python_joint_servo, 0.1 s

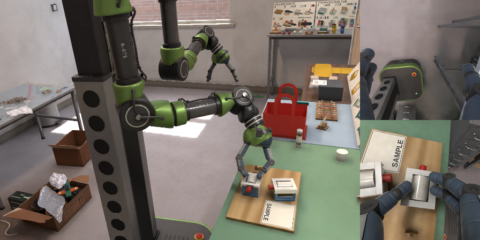R joints -33 -6 96 -45 -76 -164, 419 -172 74, -8 -65 -76, -98 -8 17, 25, tips 0 -20 144, 12 21 146, -12 22 146. L joints 79 -8 115 42 -97 99, 223 549 139, 4 10 -99, 99 -17 3, 126, tips 0 75 145, 12 -74 147, -12 -74 147. Torso joints 729. Base. Camera 457 -996 648, -27 87 -42, 96 26 -8
right.servo_j([-0.580, -0.101, 1.668, -0.783, -1.329, -2.860])
right.gripper.move(0.025)
right.move_thumb(0.000, -0.020, 0.144)
right.move_index(0.012, 0.021, 0.146)
right.move_middle(-0.012, 0.022, 0.146)
left.servo_j([1.373, -0.142, 2.014, 0.728, -1.696, 1.722])
left.gripper.move(0.126)
left.move_thumb(0.000, 0.075, 0.145)
left.move_index(0.012, -0.074, 0.147)
left.move_middle(-0.012, -0.074, 0.147)
torso.move(0.729)
base.move(0.000, 0.000, 0.000)

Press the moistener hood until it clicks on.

right.servo_j([-0.575, -0.102, 1.654, -0.774, -1.319, -2.857])
right.gripper.move(0.031)
right.move_thumb(0.000, -0.026, 0.147)
right.move_index(0.012, 0.022, 0.147)
right.move_middle(-0.012, 0.022, 0.148)
left.servo_j([1.371, -0.142, 2.017, 0.727, -1.697, 1.726])
